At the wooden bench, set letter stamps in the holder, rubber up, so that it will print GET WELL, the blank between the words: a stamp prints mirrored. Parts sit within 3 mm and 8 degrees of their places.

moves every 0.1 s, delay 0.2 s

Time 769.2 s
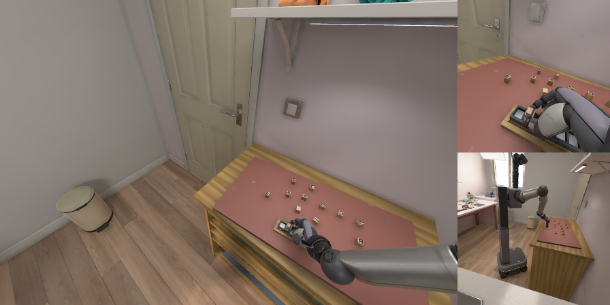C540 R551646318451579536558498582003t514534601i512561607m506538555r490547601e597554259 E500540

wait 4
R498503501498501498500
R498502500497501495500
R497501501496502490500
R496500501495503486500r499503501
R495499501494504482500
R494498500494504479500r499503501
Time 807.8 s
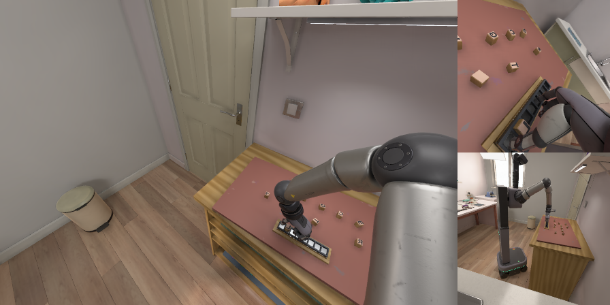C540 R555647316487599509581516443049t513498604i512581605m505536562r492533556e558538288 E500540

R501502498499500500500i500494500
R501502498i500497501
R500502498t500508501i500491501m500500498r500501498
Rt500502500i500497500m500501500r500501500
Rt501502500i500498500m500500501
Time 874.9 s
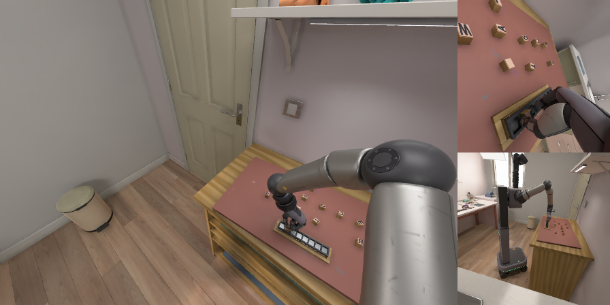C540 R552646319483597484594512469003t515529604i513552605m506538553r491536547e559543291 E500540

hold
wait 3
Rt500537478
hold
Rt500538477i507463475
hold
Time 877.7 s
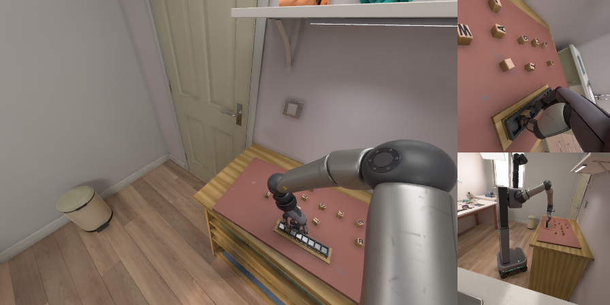C540 R552646319483597484594512469003t514528604i513550604m506538553r490552582e559543291 E500540

Rr500513506
Rr500514505
Rr500512504
Rr500510503
Rr500508503
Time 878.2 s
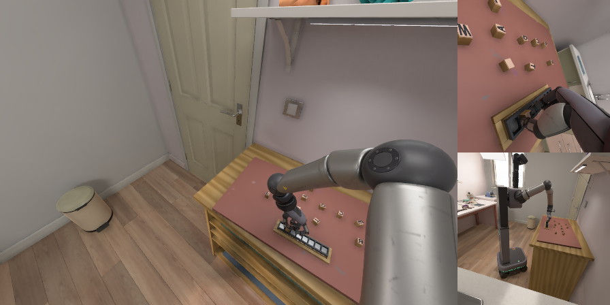C540 R552646319483597484594512469003t514528604i513550604m506538553r490562591e559543291 E500540

Rr500506503
Rr500505503
hold
hold
hold
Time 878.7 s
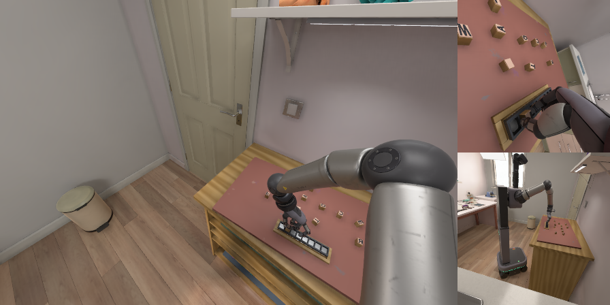C540 R552646319483597484594512469003t514528604i513550604m506538553r490575596e559543291 E500540

hold
Rr500499503
Rr500503502
Rr499507501
Rr499509500
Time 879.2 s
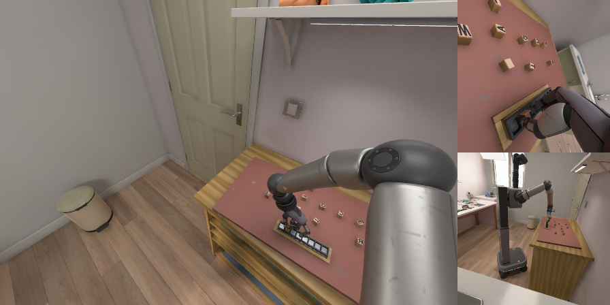C540 R552646319483597484594512469003t514528604i513550604m506538553r490577599e559543291 E500540

Rr499508500
Rr500506501
Rr500506500
Rr500505500
hold
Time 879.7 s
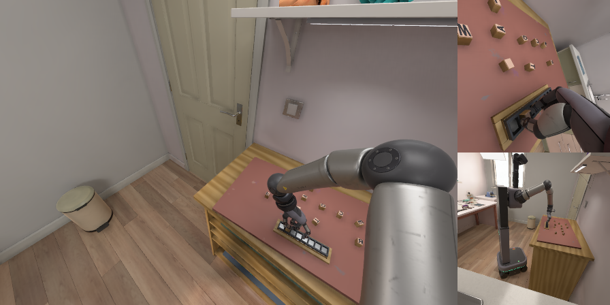C540 R552646319483597484594512469003t514528604i513550604m506538553r489588600e559543291 E500540

hold
hold
hold
Rr500504500
Rr500505500
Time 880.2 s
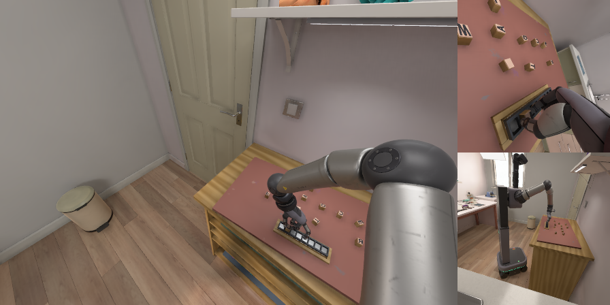C540 R552646319483597484594512469003t514528604i513550604m506538553r489592599e559543291 E500540

Rr500505499
Rr500505499
hold
hold
hold
hold
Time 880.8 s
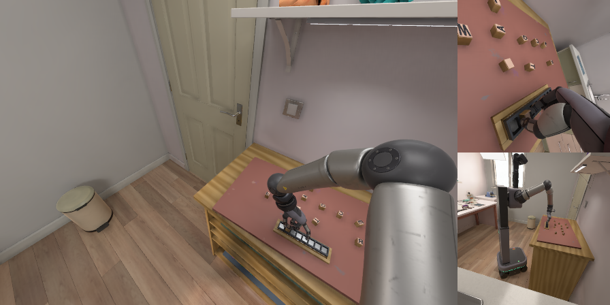C540 R552646319483597484594512469003t515528604i513550604m506538553r489600598e559543291 E500540

hold
hold
hold
hold
hold
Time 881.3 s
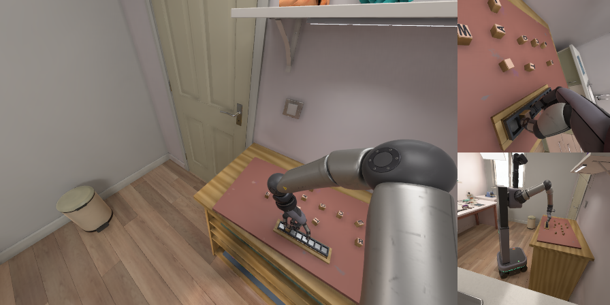C540 R552646319483597484594512469003t515528604i513550604m506538553r489600598e559543291 E500540

hold
hold
R499502501
hold
hold
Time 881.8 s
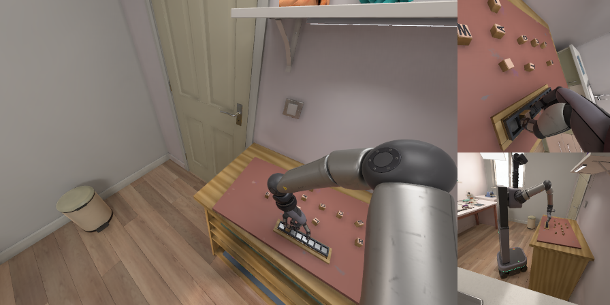C540 R552646319483597484594512469003t515528604i513550604m506538553r489600598e559543291 E500540

hold
hold
hold
hold
hold
hold
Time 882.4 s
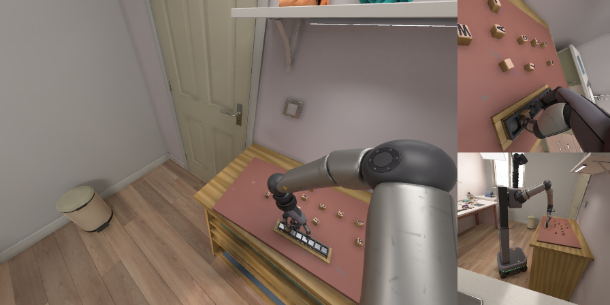C540 R552646319483597484594512469003t515528604i513550604m506538553r489600598e559543291 E500540

hold
hold
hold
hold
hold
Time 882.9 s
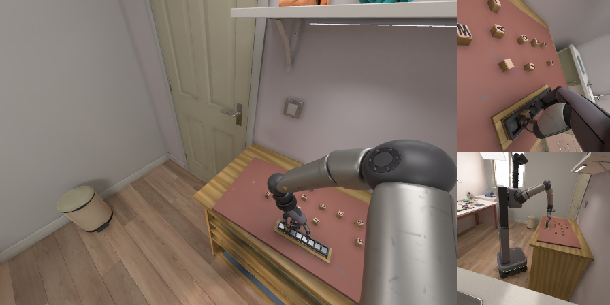C540 R552646319483597484594512469003t515528604i513550604m506538553r489600598e559543291 E500540

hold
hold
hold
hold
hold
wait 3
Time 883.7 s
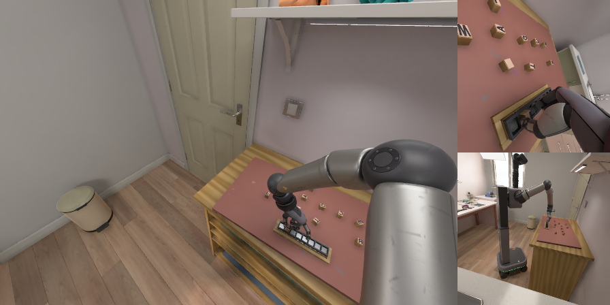C540 R552646319483597484594512469003t515528604i513550604m506538553r489600598e559543291 E500540

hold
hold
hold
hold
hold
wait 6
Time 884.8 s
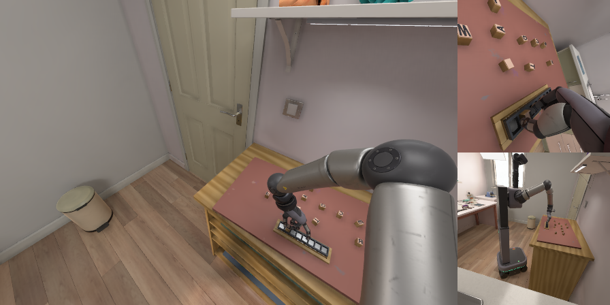C540 R552646319483597484594512469003t515528604i513550604m506538553r489600598e559543291 E500540

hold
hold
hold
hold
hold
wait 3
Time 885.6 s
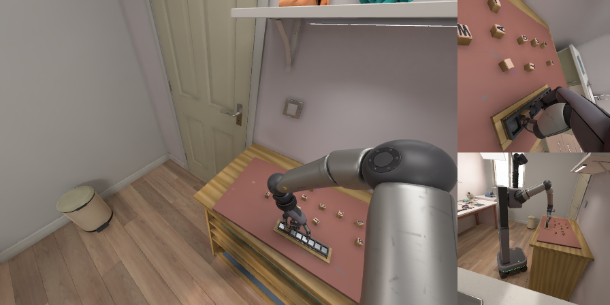C540 R552646319483597484594512469003t515528604i513550604m506538553r489600598e559543291 E500540

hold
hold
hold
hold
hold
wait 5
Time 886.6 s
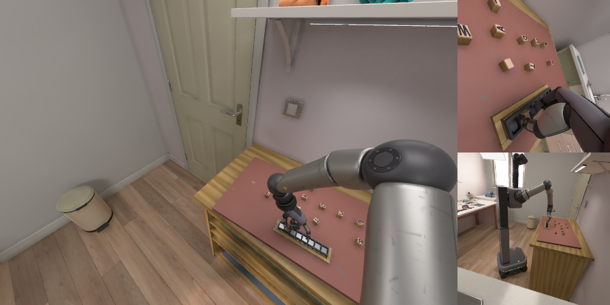C540 R552646319483597484594512469003t515528604i513550604m506538553r489600598e559543291 E500540

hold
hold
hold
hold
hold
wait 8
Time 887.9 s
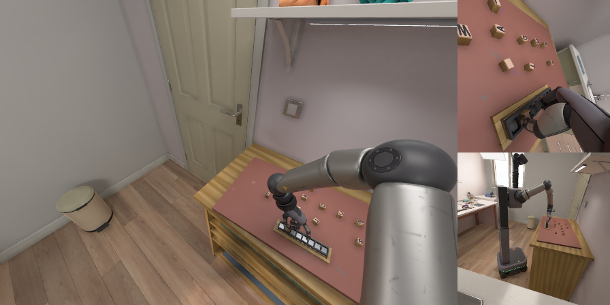C540 R552646319483597484594512469003t515528604i513550604m506538553r489600598e559543291 E500540

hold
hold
Rr500498501
Rr500496502
hold
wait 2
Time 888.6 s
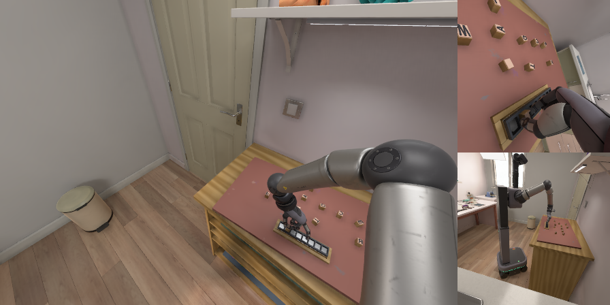C540 R552646319483597484594512469003t515528604i513550604m506538553r489599599e559543291 E500540

hold
hold
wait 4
R499503500502499500500e496497500
R499503500505500499500
R499503499509500498500
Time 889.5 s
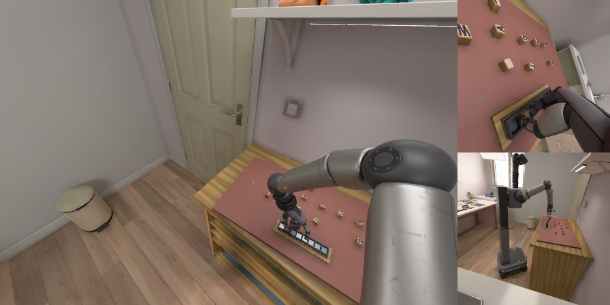C540 R552646319483597484594512469003t515528604i513550604m506538553r489597600e559543291 E500540

R499503499513500497500
R499503499516500497500
R499503498518500496500
R499503498519500496500
R498504498519500496500
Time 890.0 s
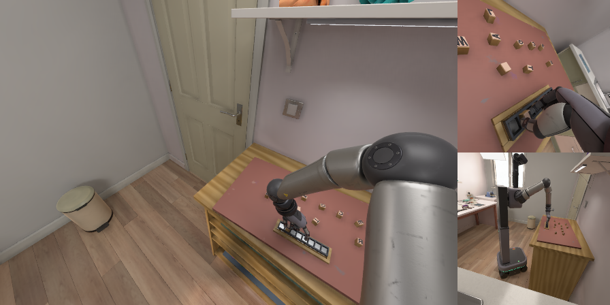C540 R552646319487599500595512470003t515528604i513549604m506538553r489596600e556539290 E500540

R498504498518500497500
R498504498517500497500
R499504499513499498500
R498503500510499498500
R499503500
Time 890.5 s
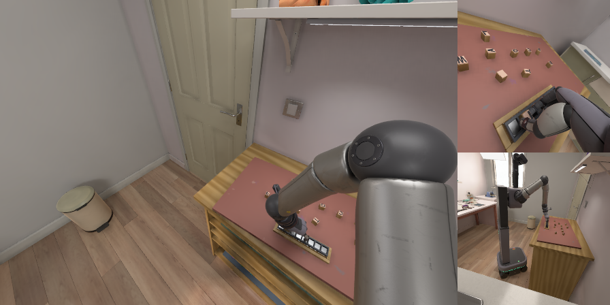C540 R552646319493597525595514473004t516527604i514549603m506538553r489597600e548534289 E500540

R499503501503500500500r500499500
hold
hold
hold
hold
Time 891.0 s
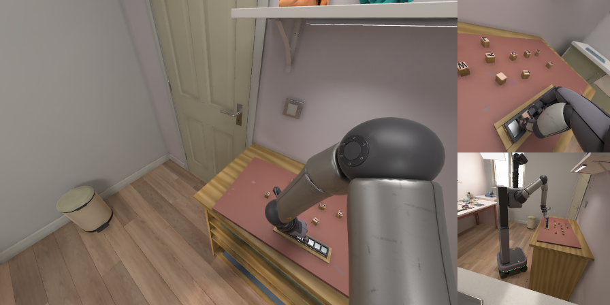C540 R552646319494595531595514473004t516527605i514548603m506538553r489596600e543533288 E500540

hold
hold
Rr499500500
hold
hold
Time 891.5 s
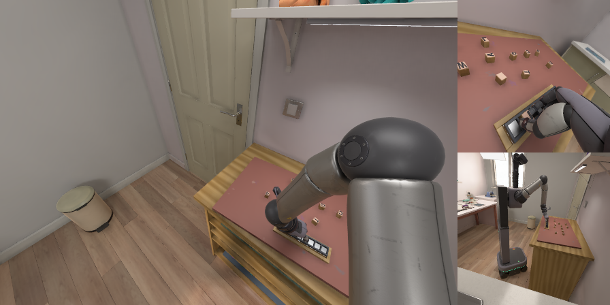C540 R552646319494595532595515473004t516527605i514548603m506538553r489596600e544533288 E500540

hold
hold
hold
hold
hold
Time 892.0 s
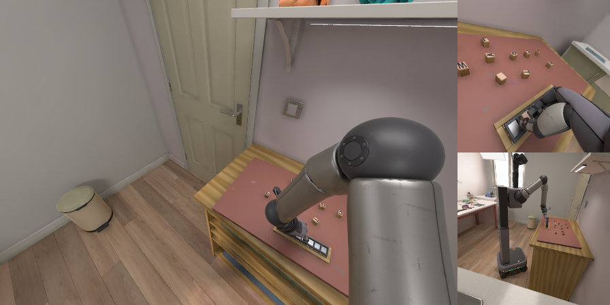C540 R552646319494595532595515473004t516527605i514548603m506538553r489596600e544533288 E500540

hold
hold
hold
hold
hold
